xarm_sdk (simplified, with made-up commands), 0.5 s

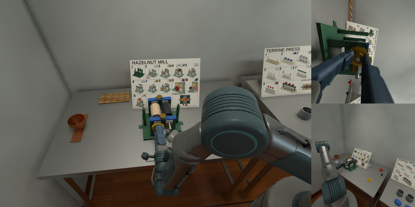R 442 451 124, 100 -2 2, -2 -20 98, 26. Base. Camera -32 504 713, 74 -6 -67, -10 -99 -2
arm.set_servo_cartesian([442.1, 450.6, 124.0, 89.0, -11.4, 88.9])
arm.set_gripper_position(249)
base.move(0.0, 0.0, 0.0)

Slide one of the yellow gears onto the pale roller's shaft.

arm.set_servo_cartesian([460.6, 450.0, 124.0, 89.0, -11.3, 89.0])
arm.set_gripper_position(2)
base.move(0.0, -0.2, 0.0)
